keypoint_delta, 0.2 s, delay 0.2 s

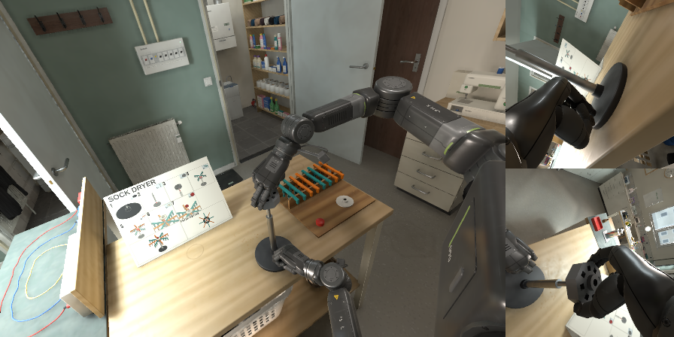R -26 470 533, -29 93 21, -60 0 -80, 71, tips 15 5 124, 24 91 125, 7 91 125, -10 43 56, -22 42 51. L -17 738 479, -65 74 19, 37 52 -77, 0, tips 21 -44 80, 17 -51 125, 6 -43 75, -10 -40 66, -22 -38 60. Base. Camera 758, -8 56 82, 99 15 0

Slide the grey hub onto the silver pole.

R500513502490501487508500510t500513500i499493501m499494500r500500500l500500500 L499508499502502498502502498t500500500i501504498m500500501r500500500l500500500 B500500500
